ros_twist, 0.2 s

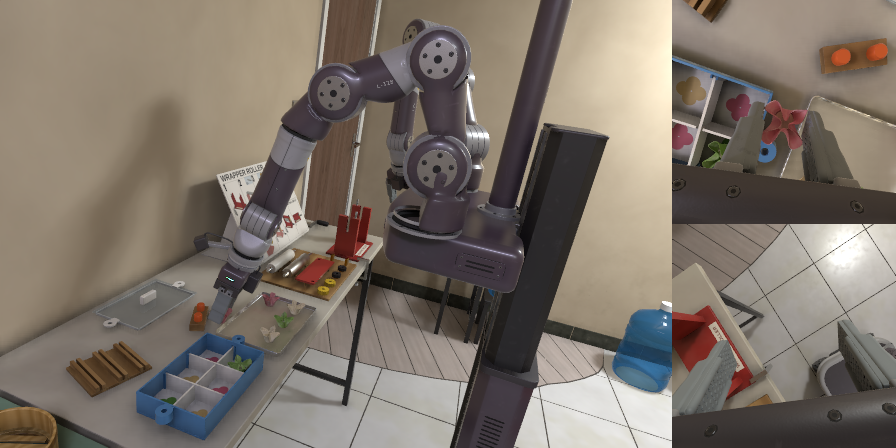R 208 -417 231, -16 -42 -89, -94 35 1, 94. L 421 253 94, 30 6 -95, 22 -97 1, 37. Base. Camera -31 905 575, 31 -89 -32, -92 -37 13

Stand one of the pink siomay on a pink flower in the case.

right_twist: {linear: {x: -0.002, y: 0.000, z: 0.001}, angular: {x: 0.00, y: 0.00, z: 0.00}}
right_gripper: {position: 0.094}
left_twist: {linear: {x: -0.051, y: 0.146, z: -0.022}, angular: {x: 0.03, y: 0.02, z: -0.50}}
left_gripper: {position: 0.034}
cmd_vel: {linear: {x: 0.000, y: 0.000}, angular: {z: 0.00}}
